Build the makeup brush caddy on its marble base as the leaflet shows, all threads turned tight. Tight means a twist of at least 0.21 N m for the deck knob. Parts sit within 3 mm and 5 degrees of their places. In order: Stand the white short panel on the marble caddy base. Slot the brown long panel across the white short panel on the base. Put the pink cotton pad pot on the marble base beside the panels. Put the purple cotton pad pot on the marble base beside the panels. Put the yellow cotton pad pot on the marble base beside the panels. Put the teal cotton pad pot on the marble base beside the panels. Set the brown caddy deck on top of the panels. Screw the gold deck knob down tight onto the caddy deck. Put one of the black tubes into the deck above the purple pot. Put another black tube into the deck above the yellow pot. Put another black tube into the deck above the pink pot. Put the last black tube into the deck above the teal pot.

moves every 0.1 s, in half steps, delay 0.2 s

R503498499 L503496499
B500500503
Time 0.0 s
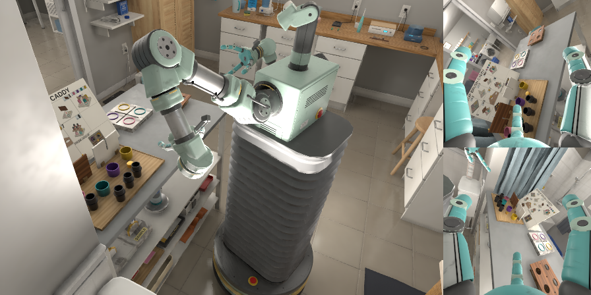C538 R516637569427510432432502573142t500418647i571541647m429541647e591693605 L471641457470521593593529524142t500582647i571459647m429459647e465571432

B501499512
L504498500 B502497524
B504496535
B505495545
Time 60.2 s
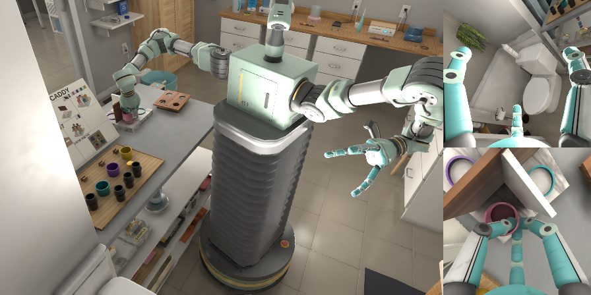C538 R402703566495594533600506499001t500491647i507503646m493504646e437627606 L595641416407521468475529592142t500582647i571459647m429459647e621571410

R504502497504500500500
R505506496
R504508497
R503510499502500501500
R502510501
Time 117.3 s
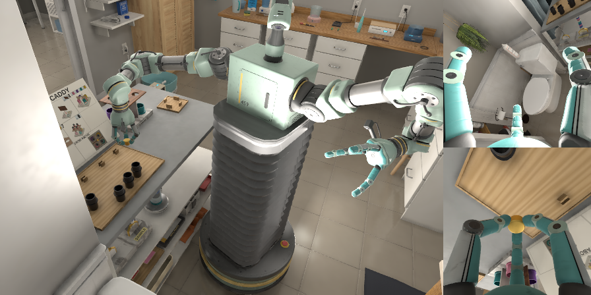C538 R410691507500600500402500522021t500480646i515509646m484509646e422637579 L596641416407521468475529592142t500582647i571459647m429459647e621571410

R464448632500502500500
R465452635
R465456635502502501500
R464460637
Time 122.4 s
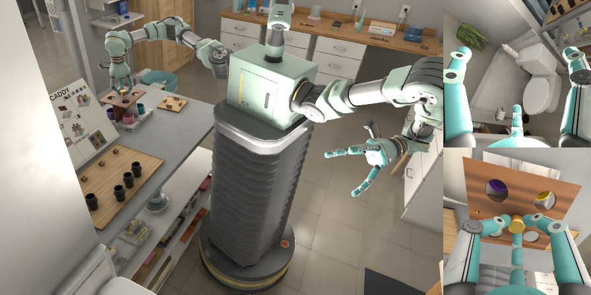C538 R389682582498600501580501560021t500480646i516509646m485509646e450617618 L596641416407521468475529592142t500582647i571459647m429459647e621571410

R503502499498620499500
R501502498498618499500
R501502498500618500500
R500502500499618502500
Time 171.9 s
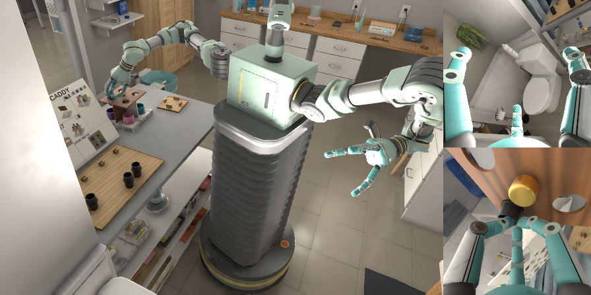C538 R378679572447584486533505406010t500485646i510507646m490507646e461623627 L595641416407521468475529592142t500582647i571459647m429459647e621571410

R510456445498494499500
R515472409498490499500m498501501
R518486381499488502500i501500501e438510459
R522498365499484502500t500499500
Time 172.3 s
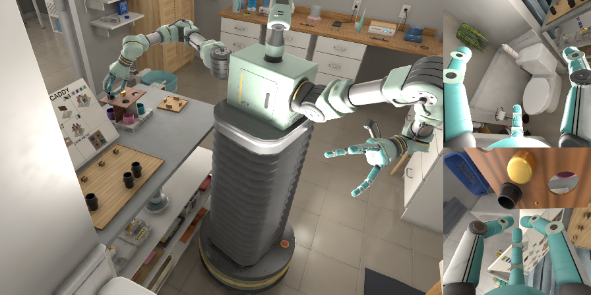C538 R380673565448584484535504406013t500485646i512507646m488507646e458622625 L595641416407521468475529592142t500582647i571459647m429459647e620571410

R523504359497482501500
R525510358497478501500
R525514358497476501500
R525516358496474503500
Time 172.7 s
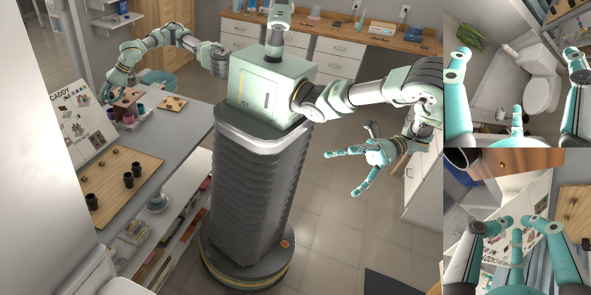C538 R383674542449584479544503410015t500484646i513508647m487508647e447624616 L595641416407521468475529592142t500582647i571459647m429459647e620571410

R525518358495474502500
R525520358495472502500
R525522358495472502500
R524522357496470503500
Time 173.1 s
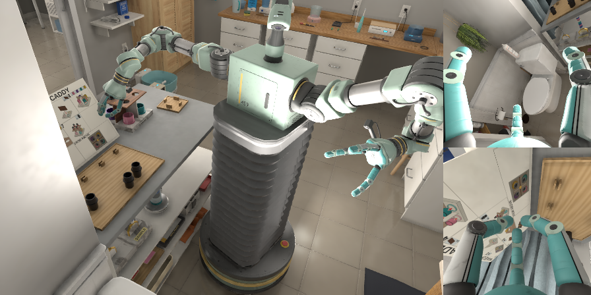C538 R387678516453582469558502418015t500484646i513508647m487508647e435626604 L595641416407521468475529592142t500582647i571459647m429459647e621571410

R524524357497470501500
R523524359496470500500
R524524360495472502500e451520390
R524526360495472502500e457520391
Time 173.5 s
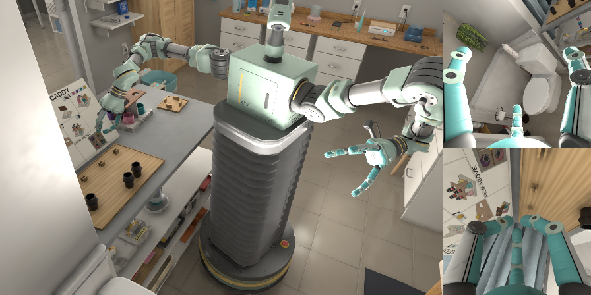C538 R390681496458582461569501428015t500484646i513508647m487508647e425629588 L595641416407521468475529592142t500582647i571459647m429459647e621571410

R524524360496472503500e462520382
R524526360496474503500e468524378
R524526360496476503500
R524530360496478500500
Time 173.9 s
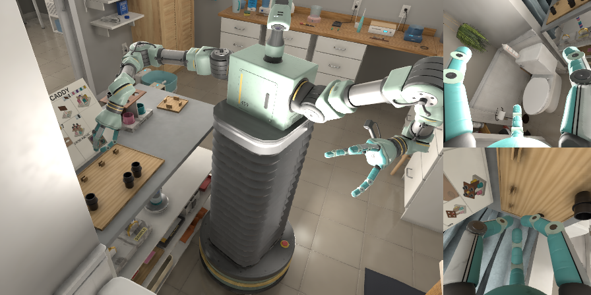C538 R394686470464580453580500440015t500484646i513508647m487508647e418633570 L595641416407521468475529592142t500582647i571459647m429459647e621571410

R523532362496478500500
R523532363497480501500
R523532368497484501500
R519532388497488501500e507522394
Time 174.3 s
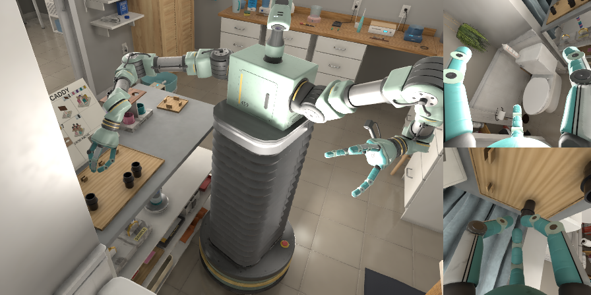C538 R397691450470580448586499449015t500484646i513508647m487508647e416637551 L595641416407521468475529592142t500582647i571459647m429459647e621571410

R517530414497492501500e510520415
R509522451
R506510476
hold
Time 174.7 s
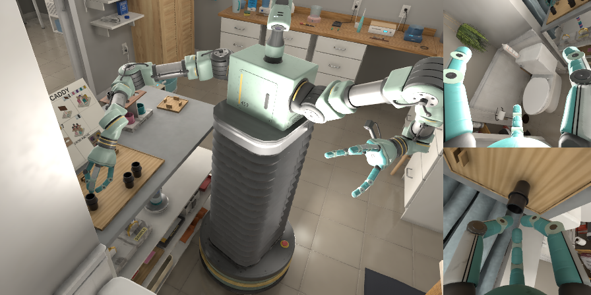C538 R400697433472579445589499454015t500484646i513508647m487508647e417641536 L596641416407521469475529592142t500582647i571459647m429459647e621571410

R502498501
hold
hold
hold
hold
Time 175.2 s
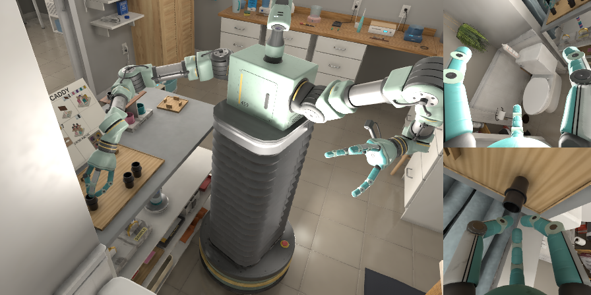C538 R400697433472579445589499454015t500484646i513508647m487508647e417641535 L596641416407521468475529592142t500582647i571459647m429459647e621571410

R498498504
hold
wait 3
R501512503
R501526503
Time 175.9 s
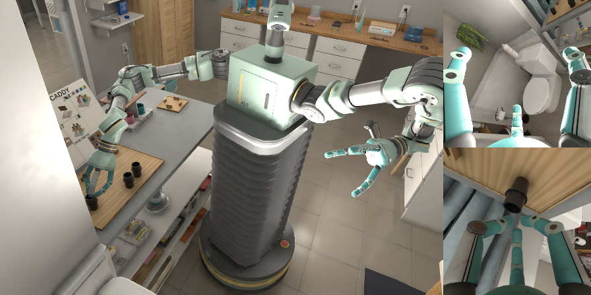C538 R399697433472579445589499454015t500484646i513508647m487508647e417641535 L596641416407521468475529592142t500582647i571459647m429459647e621571410

R501536503499498502500
R499538502
R499528502
hold
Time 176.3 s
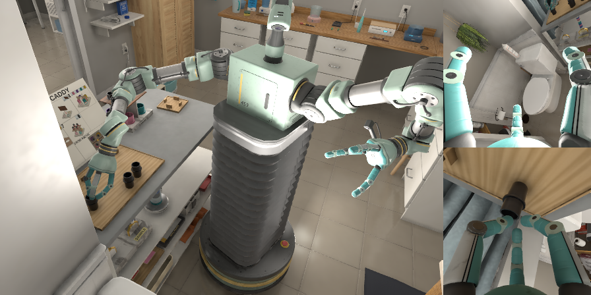C538 R399702433472579445589500455015t500484646i513508647m487508647e418644535 L596641416407521468475529592142t500582647i571459647m429459647e621571410

hold
hold
hold
Rt500504500i495497500m505497500
hold
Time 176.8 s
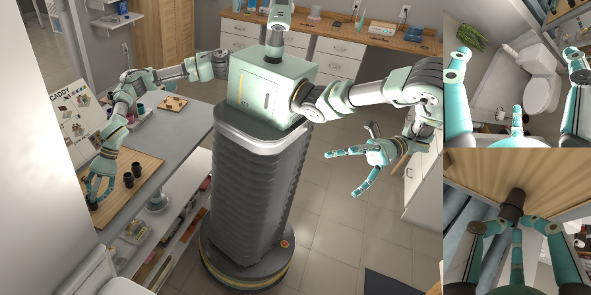C538 R399704433472578445589500455015t500484646i513508647m487508647e418646535 L596641416407521469475529592142t500582647i571459647m429459647e621571410

Rt500504500i495497499
Rt500504500i494497499m505497499
Rt500504501m505497500
Rt500499500i500499500m503498500
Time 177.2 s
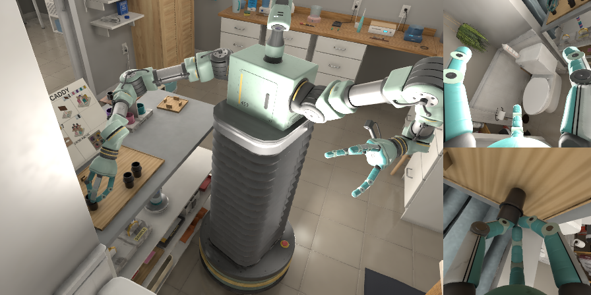C538 R399704433472578445589500455005t500488646i509505647m491505647e418646535 L596641416407521468475529592142t500582647i571459647m429459647e621571410

Rt500503498i496497497m504497497
Rt500507496i492495495m508495494
Rt500509496i490494494m509495494
Rt500509496
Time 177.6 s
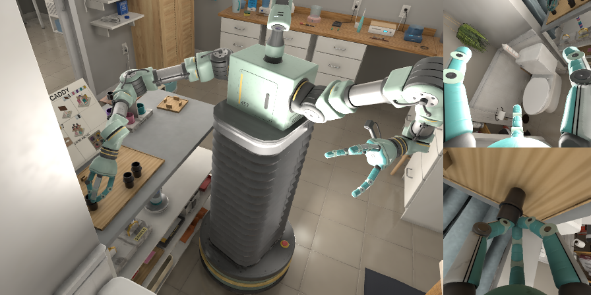C538 R399704433472578445589500455002t500489647i507504647m493504647e418646535 L596641416407521468475529592142t500582647i571459647m429459647e621571410

R501496503i493494495m507494495
R501494503
R502482505
R500462509500502500500
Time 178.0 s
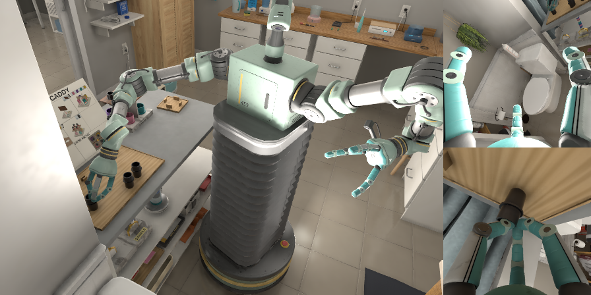C538 R399704433472579445589500455000t500490646i505504646m495504646e418646535 L596641416407521469475529592142t500582647i571459647m429459647e621571410

R500442527
R497432555500506500500
R493428588502508501500i494493496m506494496
R491430614503510499500
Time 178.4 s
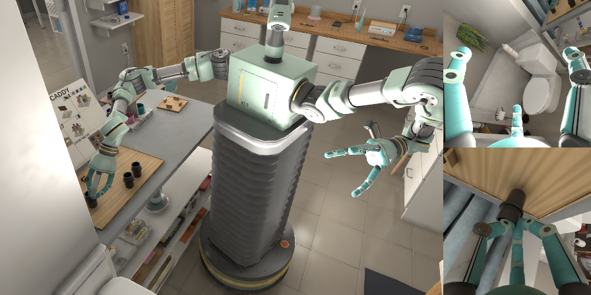C538 R399699435472579445589500454000t500490647i505504646m495504646e417642539 L596641416407521469475529592142t500582647i571459647m429459647e621571410

R490432630501512498500e496454613
R491438637501514498500e504456616
R490442639501518498500e511456620
R492446639503518499500e519464617
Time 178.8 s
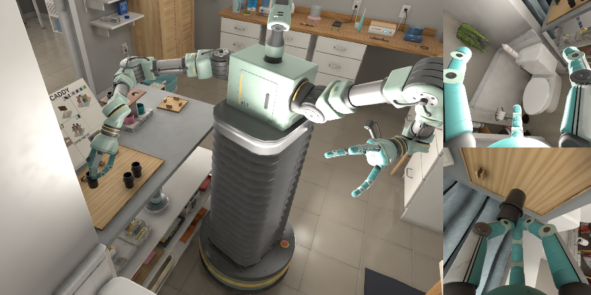C538 R397688452468579447586500449000t500490647i505504646m495504646e416635556 L596641416407521469475529592142t500582647i571459647m429459647e621571410

R492446639504520497500
R492448639504520497500
R491450641504522497500i495493496m505493496
R491452641503524499500
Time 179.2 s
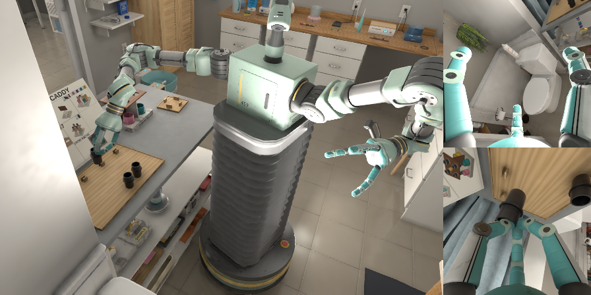C538 R396679475464580452580500440000t500490647i505504646m495504646e420629576 L595641416407521469475529592142t500582647i571459647m429459647e621571410

R490452643503524499500
R490454643503524499500
R490456643502524496500
R490458643504524497500
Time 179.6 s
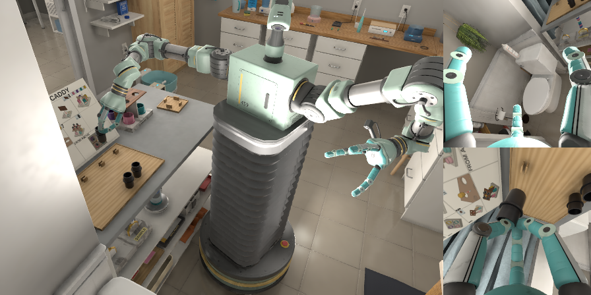C538 R394671500458581459571500429000t500490647i505503646m494503646e428626594 L595641416407521468475529592142t500582647i571459647m429459647e621571410

R492460644504524497500
R490460643503524499500t500509495i496493496
R492462644503524499500
R492464644503524499500e581500575
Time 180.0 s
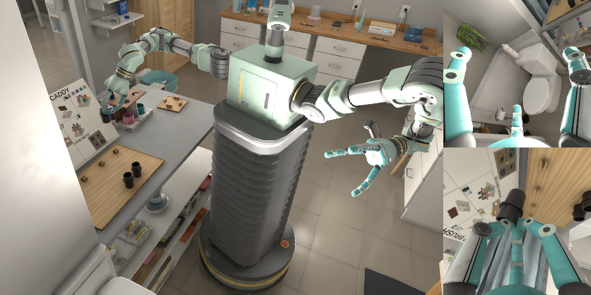C538 R392665520455582465562501422000t500490647i505503646m494503646e440624610 L595641416407521468475529592142t500582647i571459647m429459647e621571410

R491468646503524499500m504494497e582506569
R491472646503522499500
R490478648504522497500
R490480648501520498500
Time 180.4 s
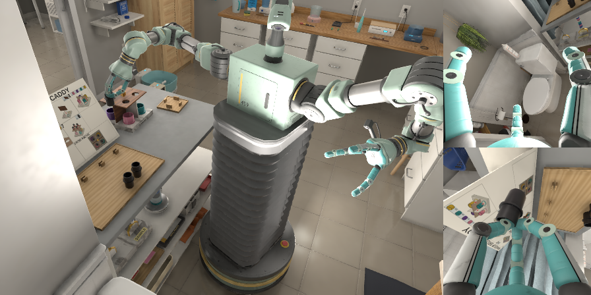C538 R390660547450583473550501413000t500490646i505503646m494503646e454625622 L595641416407521468475529592142t500582647i571459647m429459647e621571410

R490488648501520498500
R490498648503518499500i497493497
R490514643503516499500e572508535
R491536632503514499500e565520526
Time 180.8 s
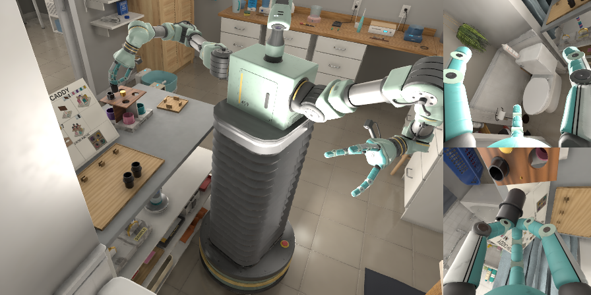C538 R388658567449583478541501409000t500490646i505503646m494503646e467625630 L595641416407521469475529592142t500582647i571459647m429459647e621571410

R495554607503512499500
R496566574
R500556540500506500500
R500536518
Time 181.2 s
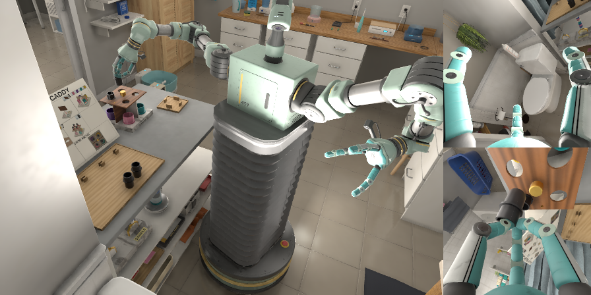C538 R386664587448584483534502406000t500490647i505503646m495503646e476628634 L595641416407521469475529592142t500582647i571459647m429459647e620571410

hold
hold
hold
hold
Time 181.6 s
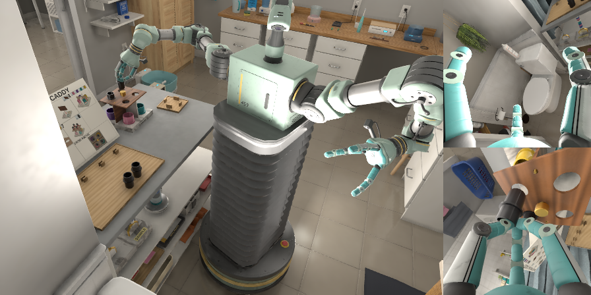C538 R386670591448584484533502405000t500490647i505503646m495503646e478630634 L595641416407521468475529592142t500582647i571459647m429459647e620571410

hold
hold
hold
R503498499
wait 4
R503496499500500504500
R501496498499500506500
R501498498498500508500
R500502500
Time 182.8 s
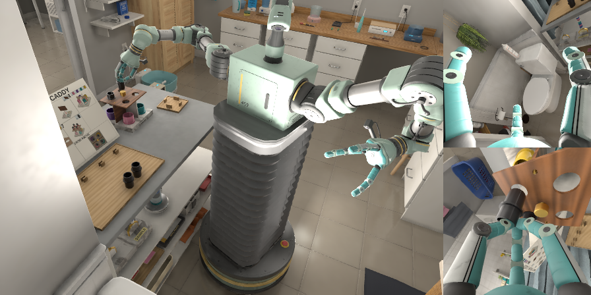C538 R386670591447583484532502405000t500490647i505503646m495503646e478630634 L595641416407521468475529592142t500582647i571459647m429459647e620571410

R502508501
R502510501
R502512501
R502512501
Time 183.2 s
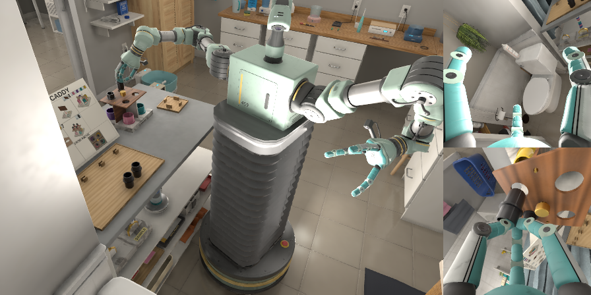C538 R386671590445582483532503405000t500490647i505503646m495503646e479631634 L595641416407521468475529592142t500582647i571459647m429459647e620571410

R502512501
R502512501
R502512501
R502512501
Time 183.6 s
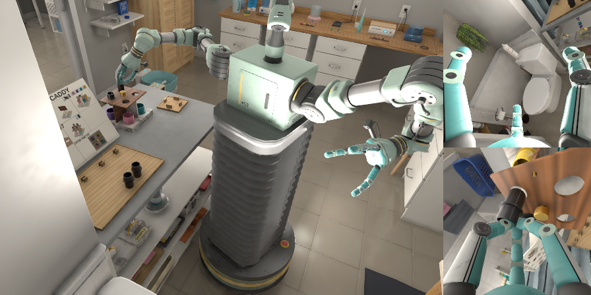C538 R386673590445582483532503405000t500490647i505503646m495503646e479632634 L595641416407521468475529592142t500582647i571459647m429459647e620571410

R502510501
R502512501
R502512501
R502512501
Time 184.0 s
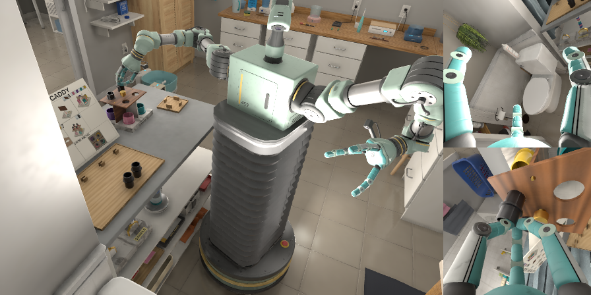C538 R386676590445582483532503405000t500490647i505503646m495503646e479633634 L595641416407521468475529592142t500582647i571459647m429459647e620571410

R502512501
R502512501
R502512501
R502510501
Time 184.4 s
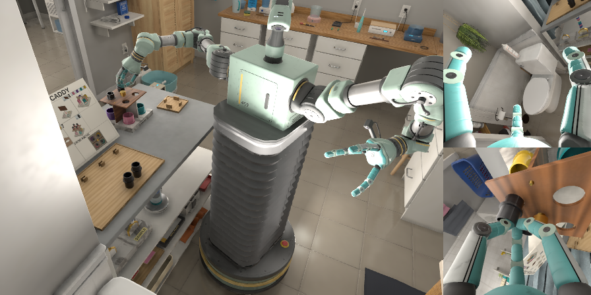C538 R386678590445582483532503405000t500490647i505503646m495503646e479634634 L595641416407521468475529592142t500582647i571459647m429459647e620571410

R502510501
R502512501
R502512501
R502510501
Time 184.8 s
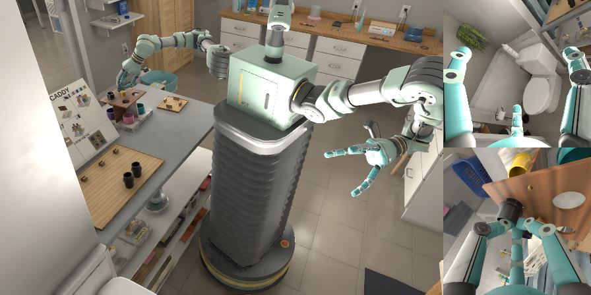C538 R386680590445582483532503405000t500490647i505503646m495503646e480634634 L595641416407521468475529592142t500582647i571459647m429459647e620571410

hold
hold
hold
hold
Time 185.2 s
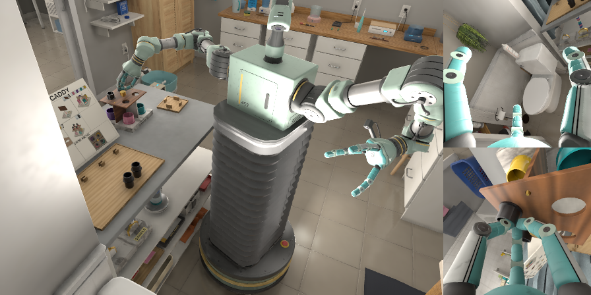C538 R386682590445582483532503405000t500490647i505503646m495503646e480635634 L595641416407521468475529592142t500582647i571459647m429459647e620571410

Rt500505498i499496499m502497499
R503496499t500501500i499500500m501500500
R503494499t500498500i501501500m499501500
R502494501t500497500i502501500m497501500
R502492501t500496499i504501499m496501499
R502486501t500496500i506503500m494503500
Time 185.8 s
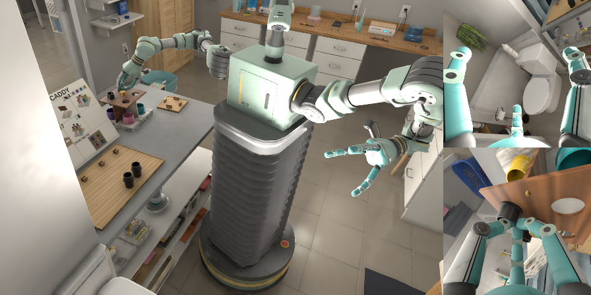C538 R386682590445582483532503405003t500487647i506504646m493504647e480635634 L595641416407521468475529592142t500582647i571459647m429459647e620571410

R502468501t500498500i506503500e500496500
R505452496500498500500
R512446477500496500500
R520454452500492500500m499501500
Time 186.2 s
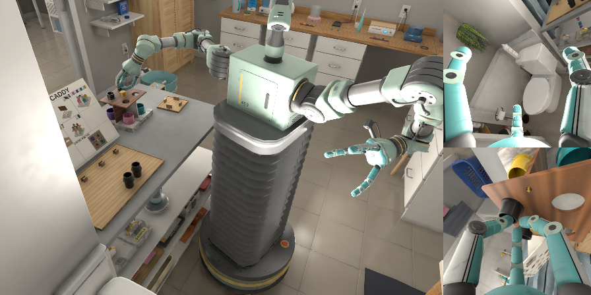C538 R386678590445582483532503405014t500484647i512507646m488507646e480634634 L595641416407521468475529592142t500582647i571459647m429459647e620571410

R532468420500486500500
R542482396500482500500
R547496381500476500500e464500486
R551504373500472500500
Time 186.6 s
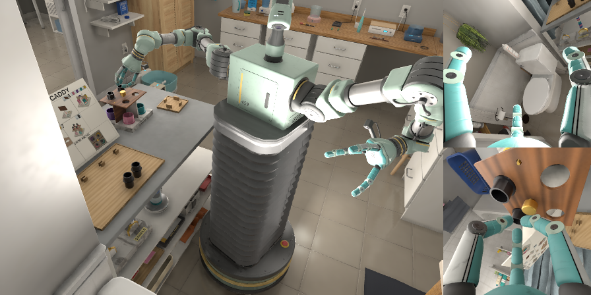C538 R390672580446582480538503408015t500484647i513507646m487508646e477631634 L595641416407521468475529592142t500582647i571459647m429459647e621571410

R552510372499466497500
R553512370499464497500
R554516373499462497500
R552518372498460499500
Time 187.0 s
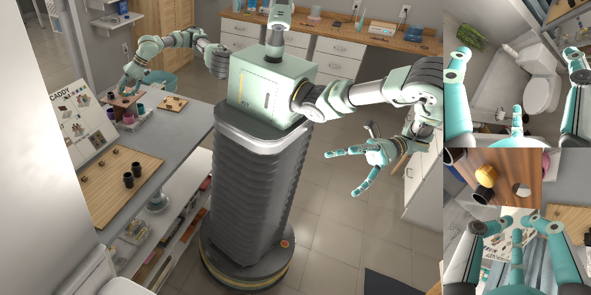C538 R398674559451582472553503415015t500484647i513507646m487508646e470631631 L595641416407521468475529592142t500582647i571459647m429459647e620571410

R552520372498458499500e426500456
R552520372499458497500e418496449
R552520372499456497500e414494440
R554524373499456497500
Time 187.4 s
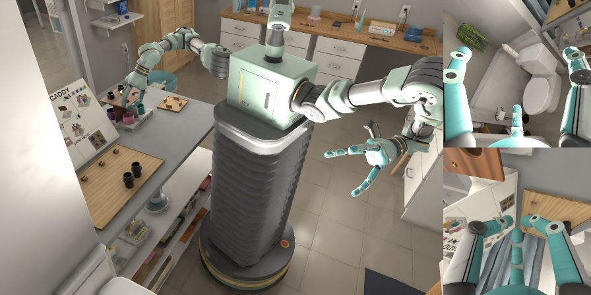C538 R406677538459582461571502429015t500484647i513508646m487508646e458631625 L595641416407521468475529592142t500582647i571459647m429459647e620571410

R552524372498458499500
R551526373500458500500
R551528373500460500500
R551530373501462498500
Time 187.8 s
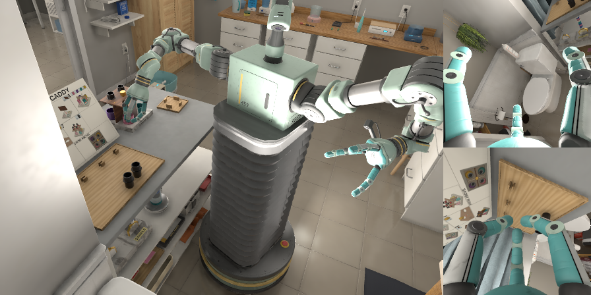C538 R414681517470583453585501448015t500484647i513508646m487508646e444629614 L595641416407521468475529592142t500582647i571459647m429459647e620571410

R551534373499464497500
R550538375499468497500e416494374
R551542378498472499500e427498371
R547546385498476499500e436500371
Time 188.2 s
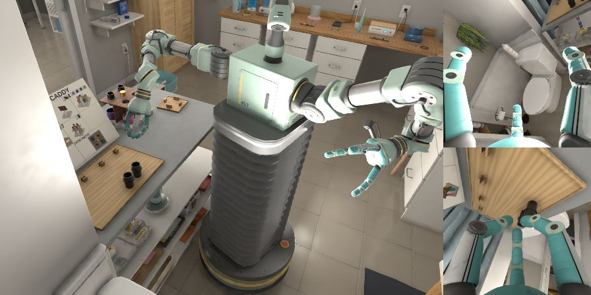C538 R422687496481583448594501466015t500484647i513507646m487508646e429627596 L595641416407521468475529592142t500582647i571459647m429459647e620571410

R540548408498480499500
R528546436500486500500
R518532464
R508516484
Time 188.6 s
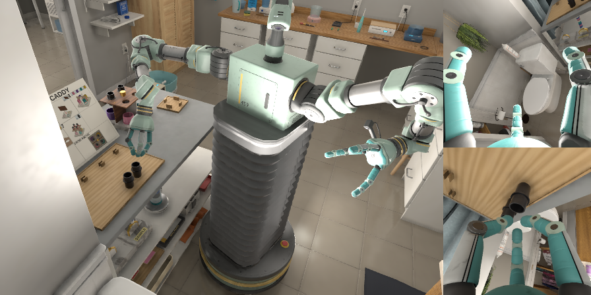C538 R429695479488583446597500478015t500484647i513508646m487508646e420628578 L595641416407521468475529592142t500582647i571459647m429459647e621571410

hold
hold
hold
hold
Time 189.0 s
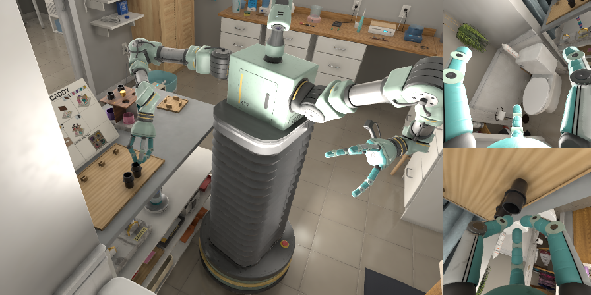C538 R430697477488583446598500479015t500484647i513508646m487508646e419629575 L596641416407521468475529592142t500582647i571459647m429459647e621571410

R499512502498500499500
R498526504
R498536504
R500536504
R501526503
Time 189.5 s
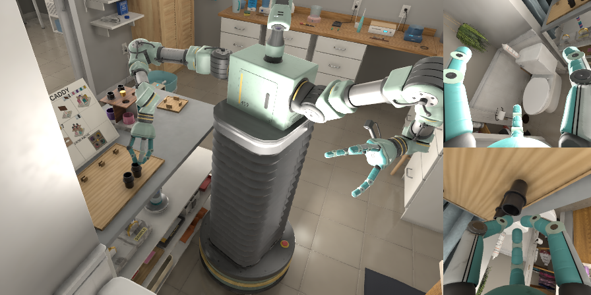C538 R429700477488583445598500479015t500484647i513508646m487508646e420630575 L596641416407521468475529592142t500582647i571459647m429459647e621571410

hold
hold
hold
hold
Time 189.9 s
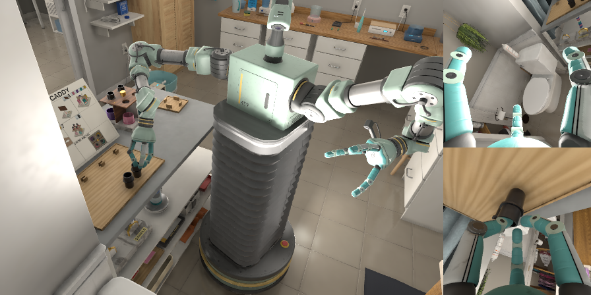C538 R429704477489583445598500479015t500484647i513508646m487508646e419632574 L595641416407521468475529592142t500582647i571459647m429459647e621571410

Rt500506499i497498500m504498500
hold
Rt500505500i496498500m504498500
Rt500504500i496498500m504497500
Rt500504500i496498500m504497500
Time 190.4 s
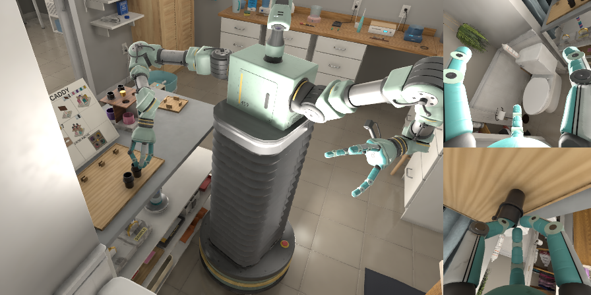C538 R429704477488583445598500479008t500489646i511506646m490506647e419632574 L595641416407521468475529592142t500582647i571459647m429459647e621571410

Rt500499500i498499500m500499500
Rt500503498i497498498m504497497
Rt500506496i493495495m508495494
Rt500508496i492494495m510495494
